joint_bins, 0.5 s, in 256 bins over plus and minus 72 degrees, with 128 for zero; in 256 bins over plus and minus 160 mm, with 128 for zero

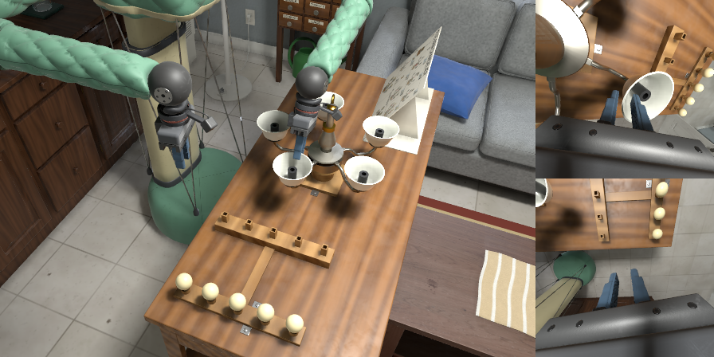R joints 97 94 -105 115 -94 82 1, 553 -649 347, 0 0 -100, 34 -94 0, 22. L joints 75 3 -100 85 -107 57 -83, 694 -325 180, 6 -35 -93, 18 -91 36, 23. Torso joints 888. Camera 1130 -1229 1101, -36 60 -72, 85 52 1

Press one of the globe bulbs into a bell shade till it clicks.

121 122 127 107 129 119 113 145 135 131 128 138 132 141 138 52 128
